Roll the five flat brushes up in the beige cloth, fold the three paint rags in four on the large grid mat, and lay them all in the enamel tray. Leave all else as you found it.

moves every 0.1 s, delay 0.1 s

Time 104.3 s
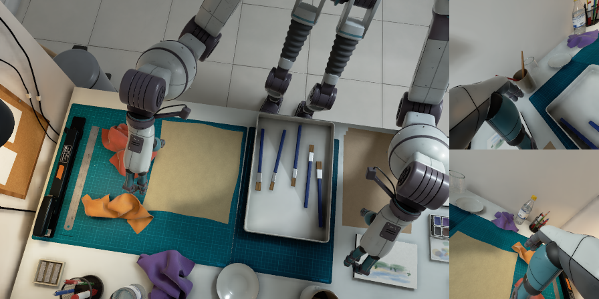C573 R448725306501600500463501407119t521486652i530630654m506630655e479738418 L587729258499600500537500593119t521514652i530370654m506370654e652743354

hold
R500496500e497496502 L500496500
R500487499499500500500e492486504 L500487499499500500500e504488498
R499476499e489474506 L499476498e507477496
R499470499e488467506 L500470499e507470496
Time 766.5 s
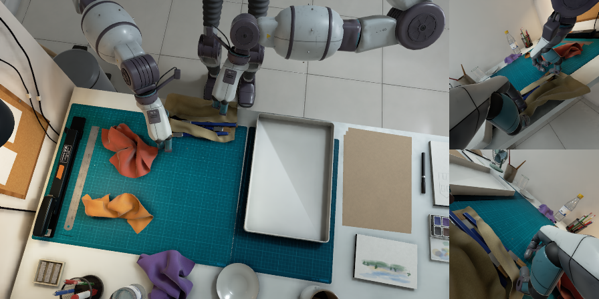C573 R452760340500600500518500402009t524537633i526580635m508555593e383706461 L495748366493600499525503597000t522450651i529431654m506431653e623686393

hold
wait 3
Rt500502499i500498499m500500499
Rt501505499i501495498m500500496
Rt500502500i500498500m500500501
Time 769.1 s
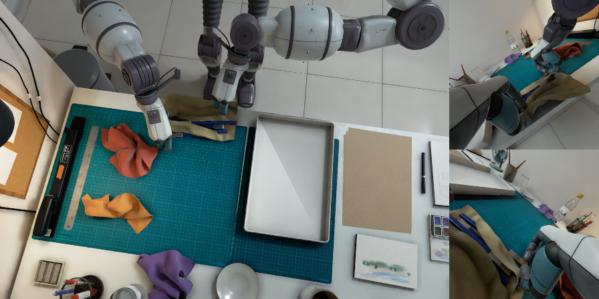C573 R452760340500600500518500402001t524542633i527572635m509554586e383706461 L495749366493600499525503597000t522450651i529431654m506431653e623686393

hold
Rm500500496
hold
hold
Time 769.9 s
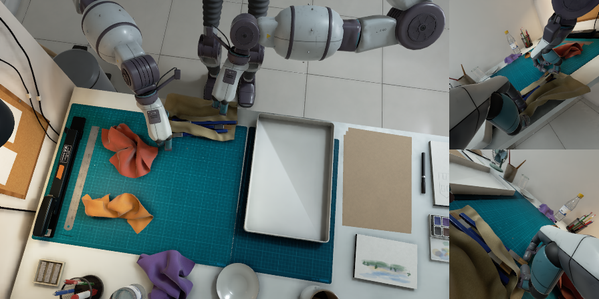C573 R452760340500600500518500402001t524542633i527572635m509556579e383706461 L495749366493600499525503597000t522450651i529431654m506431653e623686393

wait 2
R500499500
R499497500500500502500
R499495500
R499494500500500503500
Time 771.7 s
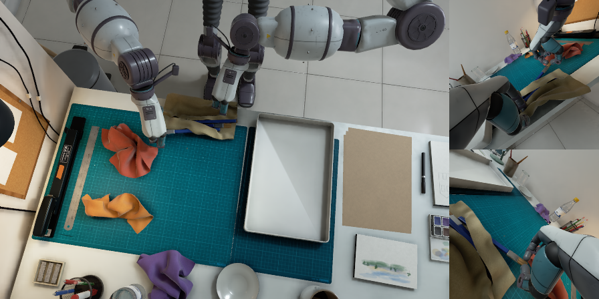C573 R446752340488599502518504402001t524542633i527572635m509556578e379703458 L495749366493600499525503597000t522450651i529431654m506431653e623686393

R491498500
R491498500
R491498500500500501500
R491498500
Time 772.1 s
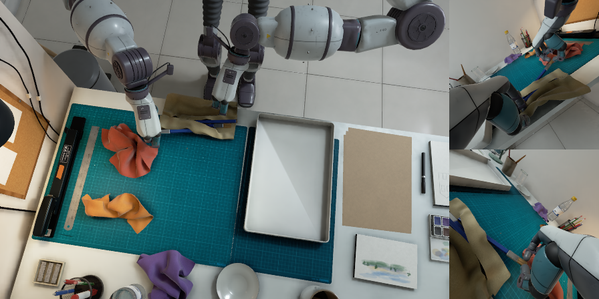C573 R442751340487599502518504402001t524542633i527572635m509556578e377701459 L495749366493600499525503597000t522450651i529431654m506431653e623686393

R491498500
R491498500
R491499500
R492499500
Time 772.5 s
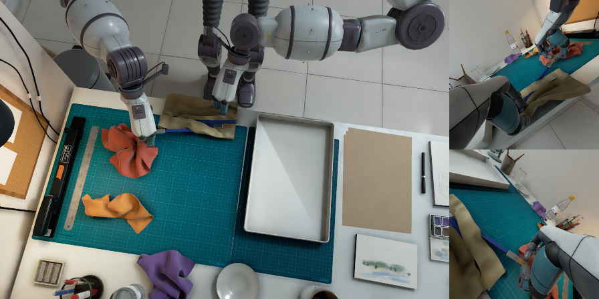C573 R438750340487599502518504402001t524542633i527572635m509556578e375699459 L495749366493600499525503597000t522450651i529431654m506431653e623686393

R495499500
hold
hold
R496499500
R491498500
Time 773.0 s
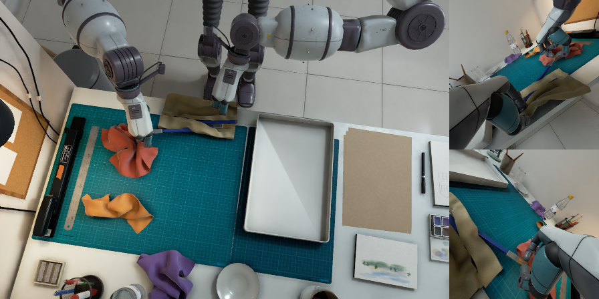C573 R436750340487599502518504402001t524542633i527572635m509556578e374698460 L495749366493600499525503597000t522450651i529431654m506431653e623686393

R488498500
R487498501
R488498500
R488498500
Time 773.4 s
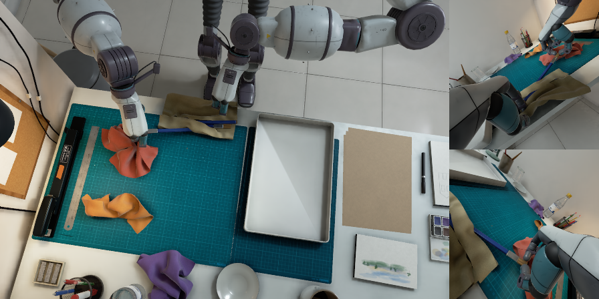C573 R433750340487599502518504402001t524542633i527572635m509556578e372696461 L495748366493600499525503597000t522450651i529431654m506431653e623686393

R489498500
R488498501
R488498500
R488498500
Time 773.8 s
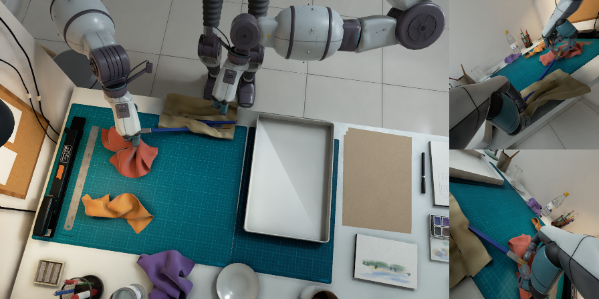C573 R428749340487599502518504402001t524542633i527572635m509556578e369694463 L495749366492600499525503597000t522450651i529431654m506431653e623686393

R488498500
R488498500
R488498500
R489497500
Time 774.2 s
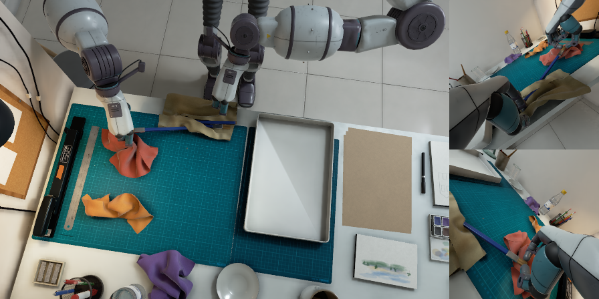C573 R423748340487599502518504402001t524542633i527572635m509556578e366691464 L495749366493600499525503597000t522450651i529431654m506431653e623686393

R491497498500500499500
R492496496500500497500
R493495495499500496500
R494495495499500496500
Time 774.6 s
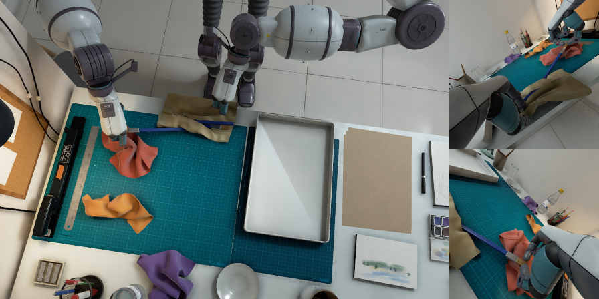C573 R419747339488599502518504402001t524542633i527572635m509556578e364689465 L495749366493600499525503597000t522450651i529431654m506431653e623686393

R494495495499500496500
R494495495499500496500
R496497497
hold
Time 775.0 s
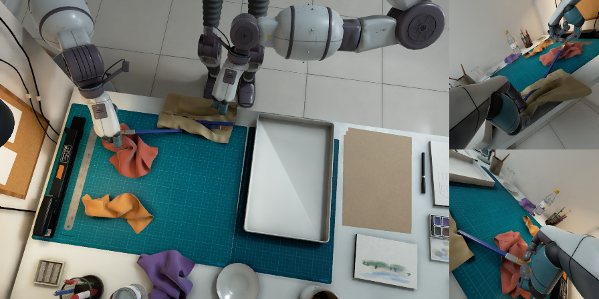C573 R416744337494600500518502402001t524542633i527572635m509556578e363687465 L495749366493600499525503597000t522450651i529431654m506431653e623686393

hold
hold
hold
hold
hold
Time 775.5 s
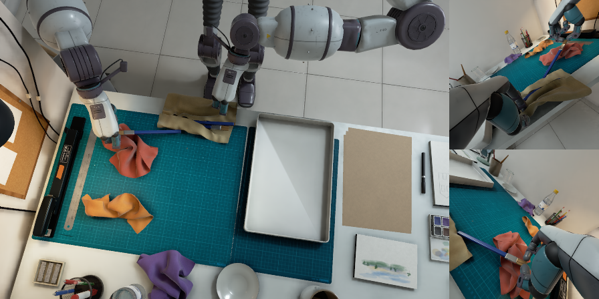C573 R416744337495600500518501402001t524542633i527572635m509556578e363687465 L495749366493600499525503597000t522450651i529431654m506431653e623686393

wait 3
L500503498501500500500
L499506497502500500500
L499508496502500499500
L500508496502500499500t501495499i500505499
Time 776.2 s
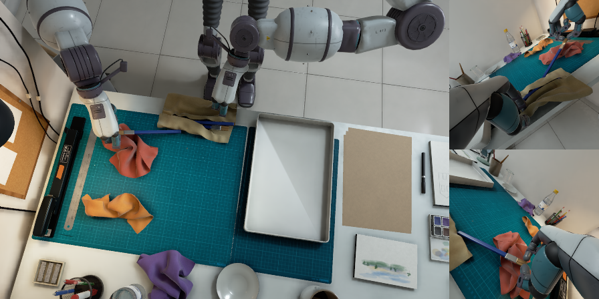C573 R416744337495600500518501402001t524542633i527572635m509556578e363687465 L495750365493600500525502597000t522450651i529431654m506431653e623686392

L500505497t501497499i500504499
hold
Lt501500500i500501499m500499500
Lt500504501i500498500m500497501
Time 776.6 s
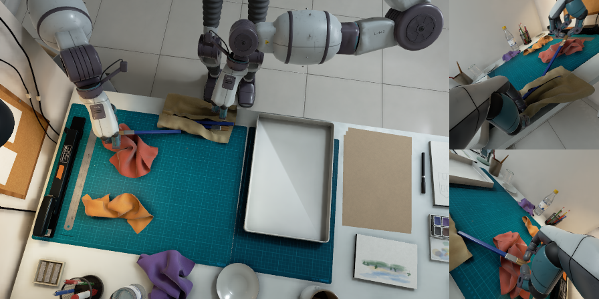C573 R416744337495600500518501402001t524542633i527572635m509556578e363687465 L495752364493600502525500597000t522450651i530431654m506431653e622686392

Lt500507502i500495501m500495501
Lt500507502i500495501
Lt500505501
hold
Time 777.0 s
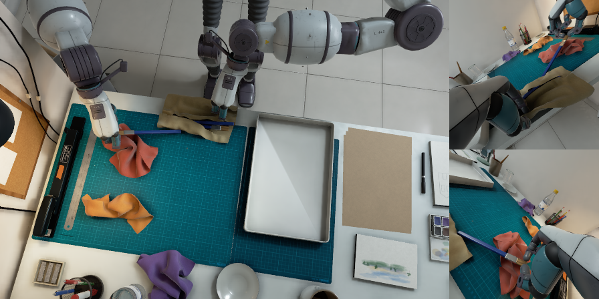C573 R416744337495600500518501402001t524542633i527572635m509556578e363687465 L495752364493600502525500597009t522456653i530427654m506426654e622686392

Lt500504500i500497500m500497500
Li500497500
hold
hold
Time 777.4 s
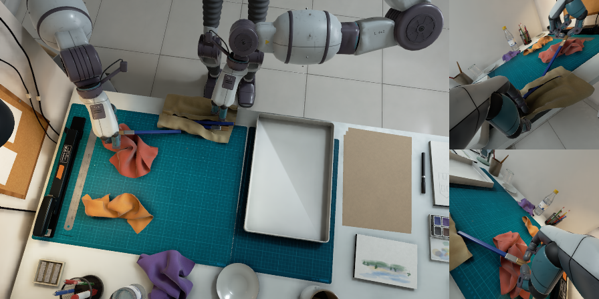C573 R416744337495600500518501402001t524542633i527572635m509556578e363687465 L495752364493600502525500597016t521460653i530424654m506424654e622686392

Lt500503500i500496500m500497500
Lt500503500
hold
L500499500
L501494499499502500500t500502500i500499500m500498500
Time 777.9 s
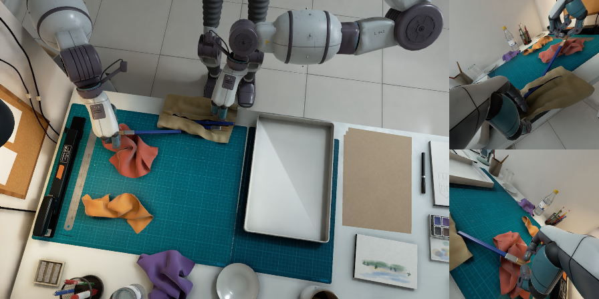C573 R416744337495600500518501402001t524542633i527572635m509556578e363687465 L495752364493600502525500597023t521464653i530420654m506420654e622686392

L502489497498504501500
L502486496498505501500t500502500i500498500m500498500e508488496
L502486496498505501500i500499500e507488495
L501485495498505501500t500502500i500498500m500498500e507489495
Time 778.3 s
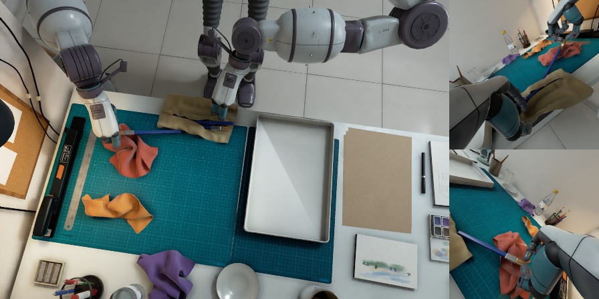C573 R416744337495600500518501402001t524542633i527572635m509556578e363687465 L496749364493600500529502596026t521465653i530419654m506419654e624684392

R500501500 L502487495498505501500e507490497
R500500500 L501488490498506501500t500503500i500497500m500497500e507487496
L501491485499507501500t500501500i500499500m500499500
L501493482499507500500t500504500i500497500m500497500
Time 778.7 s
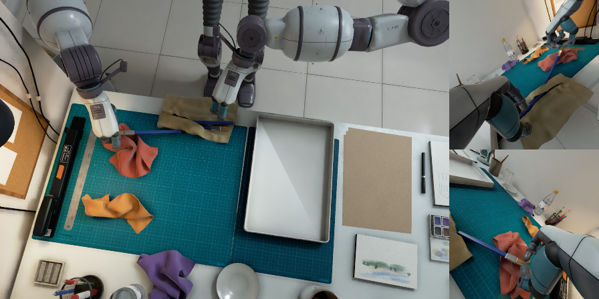C573 R416744337495600500518501402001t524542633i527572635m509556578e363687465 L496743361492600497535506593030t521467653i530417654m506417654e627679390

L501493481499507500500t501501500i500499500m500499500
L500492481499508501500t501504500i500496500m500496500
L501492481499508501500t500501500i500499500m500499500
L501492482499508501500t500504500i500496500m500496500
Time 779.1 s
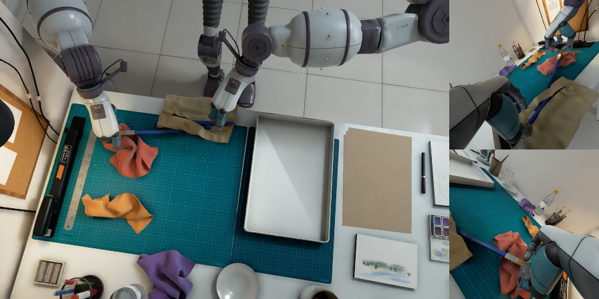C573 R416744337495600500518501402001t524542633i527572635m509556578e363687465 L496739353491600496547507588036t521470653i530414654m506414654e629673387

L501493483500507501500t500504500i500497500m500497500e505484493
L501495489500505501500e504488495
L500498495e502495498
hold
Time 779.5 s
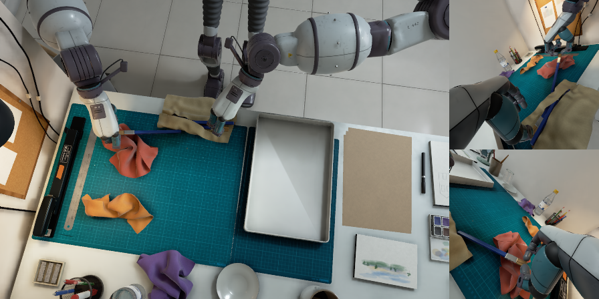C573 R416744337495600500518501402001t524542633i527572635m509556578e363687465 L497737347490599497554508583043t521474653i530410654m506410655e631667385

hold
R500497497501500501500 L495502503503499497500t500499500i500501500m500501500
R501496494501500502500 L491504505507499494500t500497500m500502500
R501495492501500503500 L488504505509499493500m500501500
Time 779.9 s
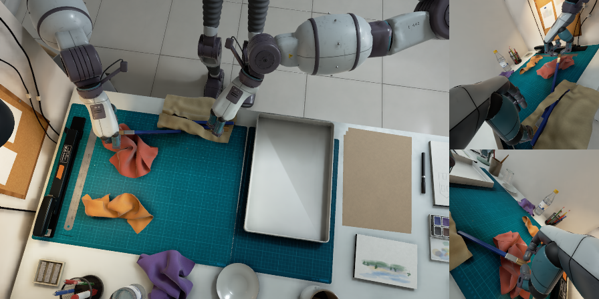C573 R416744337494600501518502402001t524542633i527572635m509556578e363687465 L496737347491600498555507583045t521475653i530410654m506410655e630668384

R501495492500500503500 L488504504509499493500t500494499i500503499m500501499
R501494492500500503500 L488504505509498493500t500498500i500502500m500503500
R501494493500500503500 L488503506509498492500t500498500i500501500m500501500
R500494493501500503500 L488503505508499492500t500496499i500502500m500502500e474498482
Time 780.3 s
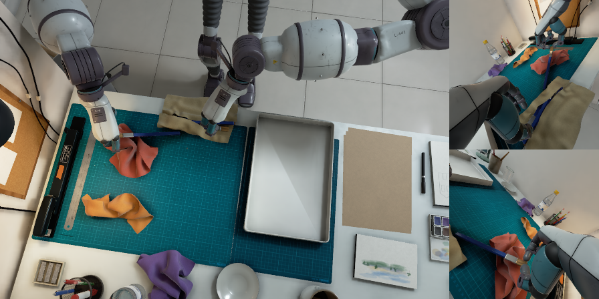C573 R416742333490600501518503402001t524542633i527572635m509556578e364688461 L492739350500599511553491584037t522470653i530412654m506412654e621668377

R500495493501500503500 L488504505508499493500t500499500i500501500m500502500e474497483
R501495492500500503500 L488505505509499493500t500498500i500504500m500504500
R501494491500500503500 L489505506509499493500t500502500i500499500m500499500
R500495488 L492505503t500497500i500502500m500501500
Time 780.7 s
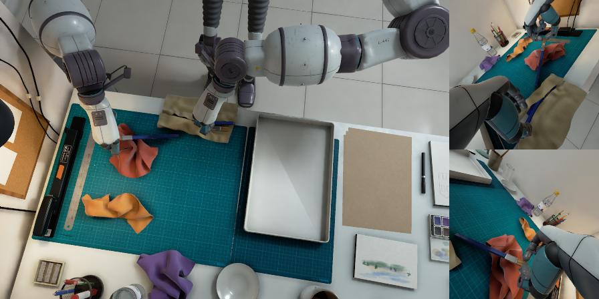C573 R416739330486599502518505402001t524542633i527572635m509556578e365688457 L487741353510597523550475583033t522468653i530414654m506415654e611668371

R500497485 L496506500t500500501i500500501m500501500
R500497482500500501500 L498508500t500501500i500499500m500501500
R500497482500500502500 L498508499500500500500t500495499i500503499m500502499
R499496481 L497508499t500498500i500502500m500500501
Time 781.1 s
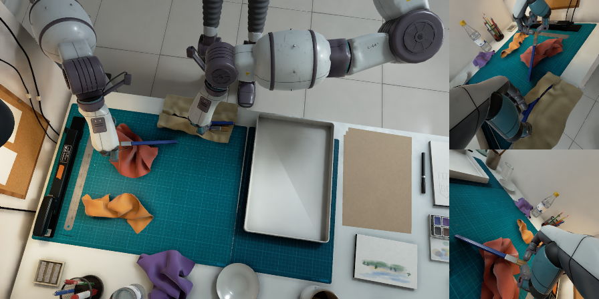C573 R416738325484599503518505402001t524542633i527572635m509556578e368689451 L485743354514595527549469582032t522468653i530415655m506416654e606669369

R498497482500500501500e505498484 L497508499t500495499i500504500m500501500
R499496482500500501500e505498483 L497508500t500493498i500505499m500502499
R499497484e506499485 L498507500t500502500i500500501m500501500
R500498490500500501500e504501491 L499505501i500498500
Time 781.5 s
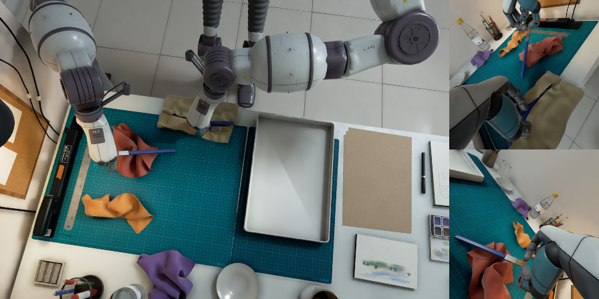C573 R415736317482598503518506402001t524542633i527572635m509556578e370689444 L484746353514595527549469582024t522463652i530419654m506417654e605670369

Re501500496 Li500497501
L500500500t500503501i500499500
R500500500
hold
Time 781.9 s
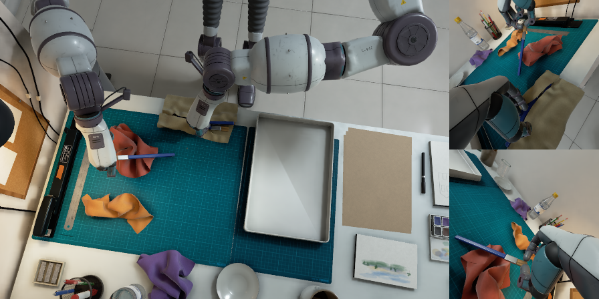C573 R415736314481598503518507402001t524542633i527572635m509556578e371689441 L484748353514595527549469582029t522467653i530417655m506417655e604671369

hold
hold
R500500499
hold
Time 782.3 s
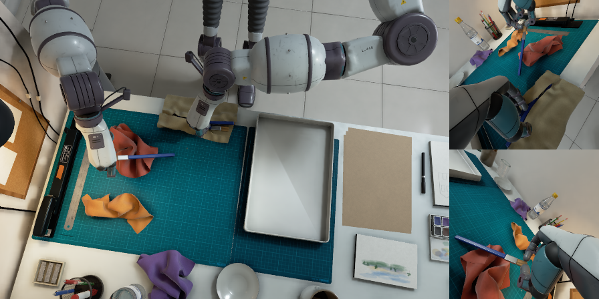C573 R415736314481598503518506402001t524542633i527572635m509556578e371689441 L484748353514595527549469582030t521468653i530417655m506417655e604671369

hold
hold
L499502497
L497503494
L497504493
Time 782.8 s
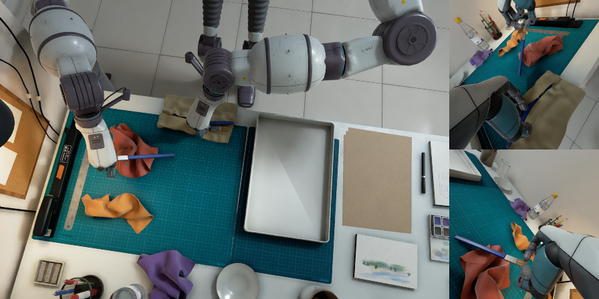C573 R415736314481598503518506402001t524542633i527572635m509556578e372689441 L483748353514595527549469582030t521468653i530417655m506417655e604671369

L497504493
L497505492
L497506492
R500500500 L496505492
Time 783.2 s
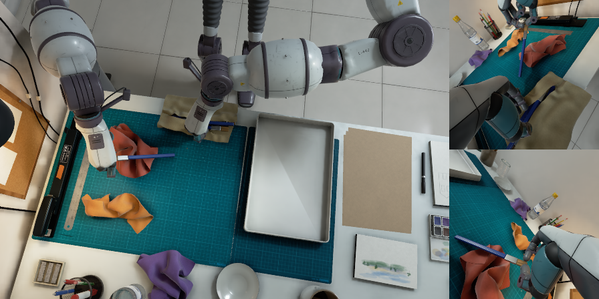C573 R415736314481598503518506402001t524542633i527572635m509556578e372689441 L482750350514595527549469582030t521468653i530417655m506417655e602672369

L496504492
L496503493
L497502493
L497502493e495497497
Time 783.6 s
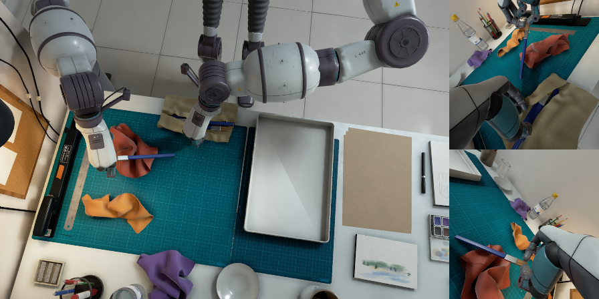C573 R415736314481598503518506402001t524542633i527572635m509556578e372689441 L480751346514595527549469582030t521468653i530417655m506417655e600672368

L497502493
L496501492
L495501491m500499500
L494500490
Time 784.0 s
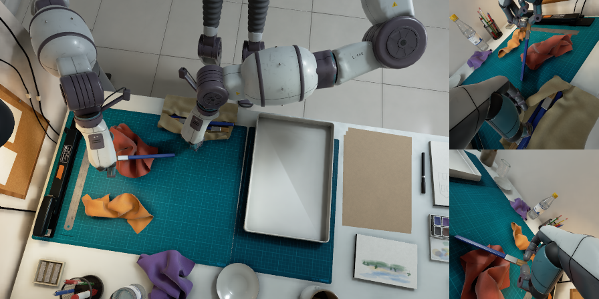C573 R415736314481598503518506402001t524542633i527572635m509556578e372689441 L479752344514595527549469582030t521468653i530418655m506417654e598672367

L494500491
R500500500 L494501491
L495500491
L495500491
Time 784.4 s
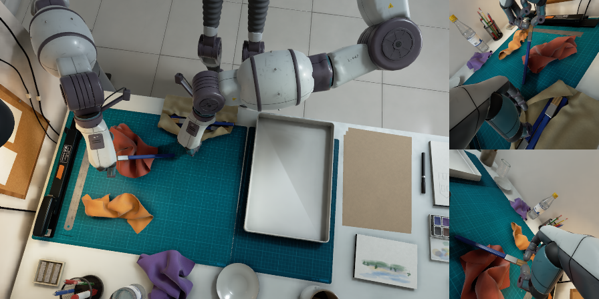C573 R415736314481598503518506402001t524542633i527572635m509556578e372689441 L476752339514595528549469582030t521468653i530417655m506416654e595672366

L495500490
L494500490
L494500491
L494500491
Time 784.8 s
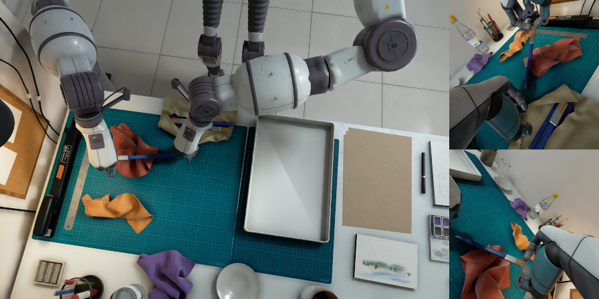C573 R415736314481598503518506402001t524542633i527572635m509556578e372689441 L474752335514595527549469582030t521468653i530417655m506416655e592672365

L495500491
L495500490e492496496
L495500492
L496500495
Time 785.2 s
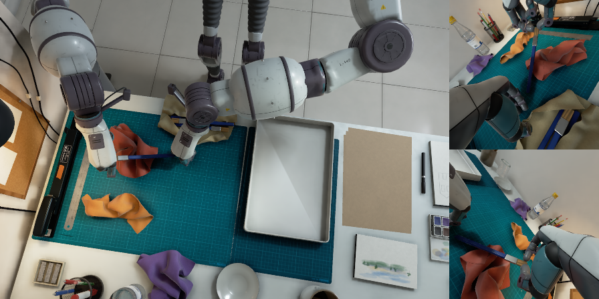C573 R415736314481598503518506402001t524542633i527572635m509556578e372689441 L472752331514595527549469582030t521468653i530417655m506416655e589671364

hold
hold
hold
hold
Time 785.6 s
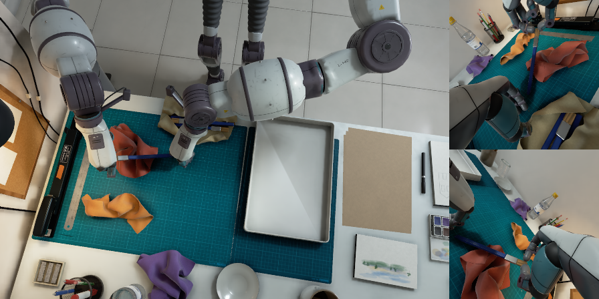C573 R415736314481598503518506402001t524542633i527572635m509556578e372689441 L471752331514595527549469582030t521468653i530417655m506416655e588671364

L500500500
hold
L502495500
R500499500 L505487500
L508480500
R500498500 L508479500
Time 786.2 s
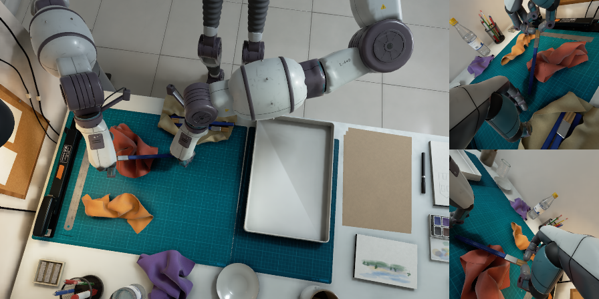C573 R415736314481598503518506402001t524542633i527572635m509556578e372689441 L472750331514595527549469582030t521468653i530417655m506416655e590670363

R503497503500501500500 L512483501499503502500t500501500i500499500m500499500
R506495506499503500500 L520489500496508505500t500499500m500501500
R509494509499504500500 L527492501494512507500t500502500i500498500m500498500e542491511
R511492509500504501500 L529493501494514509500t500501500i501500500m500501500e545490513
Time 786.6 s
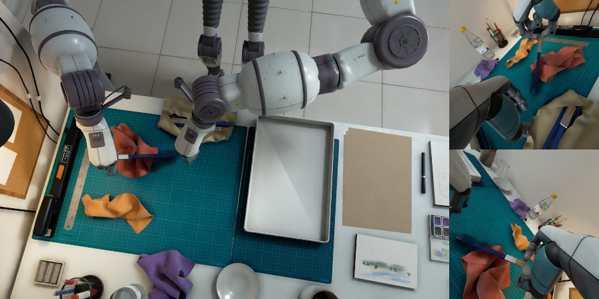C573 R416735315481598503517506402001t524542633i527572635m509556578e372689442 L476743331513596525551472581031t521468653i530416655m506416655e598667364

R511492509500503501500 L528492500494514509500t500503500i500497500m500497500e545490516
R510494509500503500500 L528494500494514509500t500499500i500501500m500500499e543491518
R509493509499503500500 L527493500493513509500t500503500i500497500m500496500e542489519
R509493510499504500500 L528493500493513509500t501500500i500501500m500500501
